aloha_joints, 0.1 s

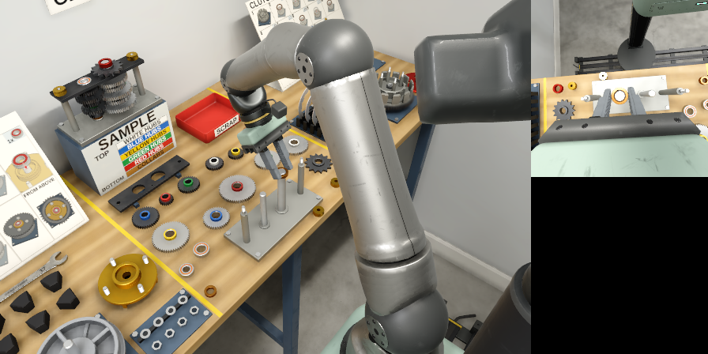R joints 20 30 1 97 -10 82 -15, 430 -179 147, -50 0 -87, 0 100 0, 30. Torso joints 547. Base. Camera -32 361 816, 49 -52 -70, -75 -66 -3
[0.348, 0.523, 0.010, 1.696, -0.177, 1.423, -0.270, 0.27, 0.547, 0.000, 0.000, 0.000]

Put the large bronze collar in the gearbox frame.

[0.346, 0.564, 0.007, 1.720, -0.179, 1.358, -0.258, 0.17, 0.547, 0.000, 0.000, 0.000]
